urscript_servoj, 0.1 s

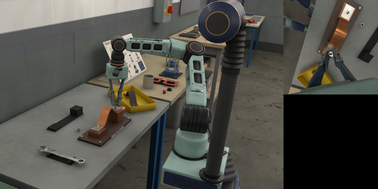R joints 79 59 102 105 -57 91 -96, 438 -143 117, 1 0 -100, 81 59 1, 17. Torso joints 253. Base. Camera -135 1114 704, 31 -88 -37, -93 -36 7
servoj([1.3793, 1.0377, 1.7736, 1.8407, -1.0027, 1.5957, -1.6753])
rq_move(224)
set_torso([0.253])
set_base([0.000, 0.000, 0.0000])

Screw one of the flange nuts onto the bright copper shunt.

servoj([1.3714, 1.0466, 1.7521, 1.8490, -1.0122, 1.5844, -1.6716])
rq_move(238)
set_base([0.000, 0.000, 0.0001])
